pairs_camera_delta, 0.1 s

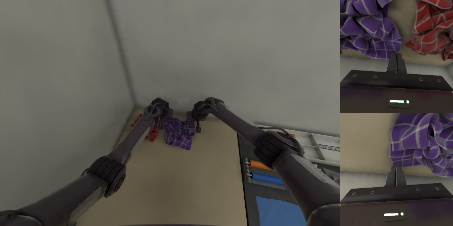R 145 43 884, -2 27 96, -100 4 -3, 3. L -32 27 866, 6 28 96, -99 -11 9, 2. Base. Head 0 49. Camera 1524, 0 -66 -75

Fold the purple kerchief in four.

R: position x=-1 y=+0 z=+0 grip=+27 | L: position x=+0 y=+0 z=+0 rotation rx=+0.0 ry=-0.1 rz=+0.0 grip=+1
